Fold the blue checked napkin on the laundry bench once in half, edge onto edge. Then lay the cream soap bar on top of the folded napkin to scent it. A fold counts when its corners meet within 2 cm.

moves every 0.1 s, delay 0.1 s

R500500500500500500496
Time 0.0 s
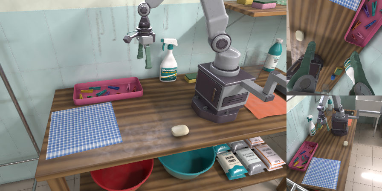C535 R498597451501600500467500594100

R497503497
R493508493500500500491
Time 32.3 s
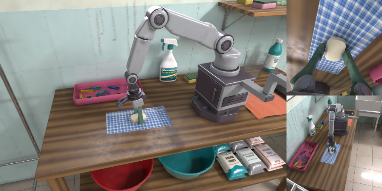C535 R491655424513599505465500594064

hold
R500500499500500500507
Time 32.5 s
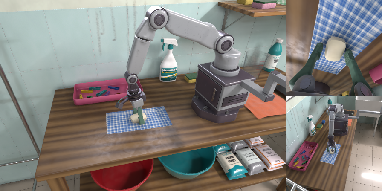C535 R491655424513599505465500594064

R500495499
R500489500500500500512
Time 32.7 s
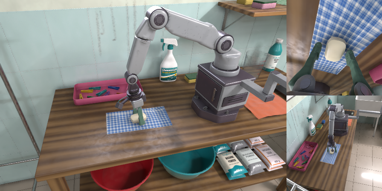C535 R491654424513599505465500594071

R500481500
R500473500500500500510
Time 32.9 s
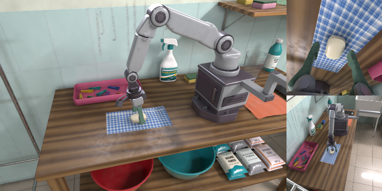C535 R491650424513599505466500594083

R499466499
R498462499500499500506
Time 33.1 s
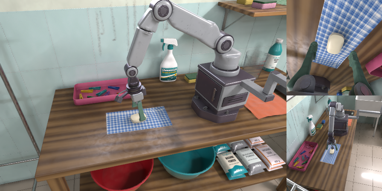C535 R491645424513599505466500594091

R497464499
R498469499500500499503
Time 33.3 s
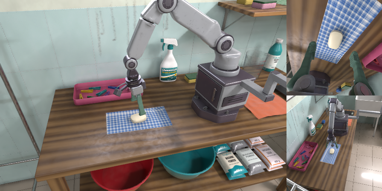C535 R490637423512599505465500594097

R499476499
R499483500
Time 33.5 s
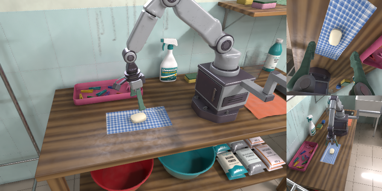C535 R490629423513599505465500594100

R499490500
hold
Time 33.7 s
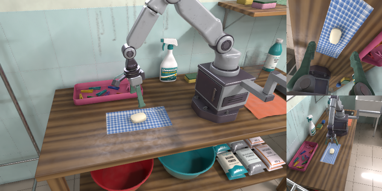C535 R490627423513599505465500594100

hold
hold
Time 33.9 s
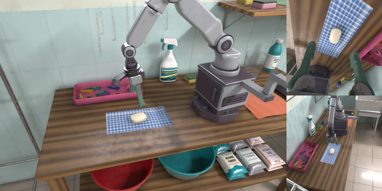C535 R490627423513599505465500594100

hold
hold
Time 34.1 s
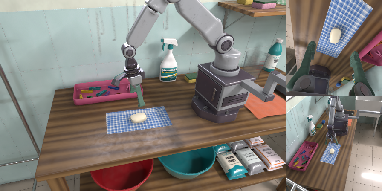C535 R490627423513599505465500594100

hold
hold
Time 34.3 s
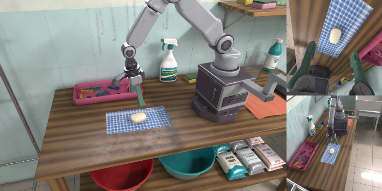C535 R490627423513599505465500594100

hold
hold
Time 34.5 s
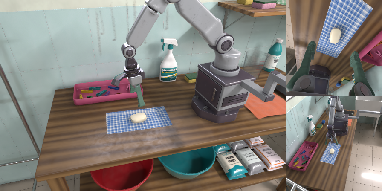C535 R490627423513599505465500594100

done
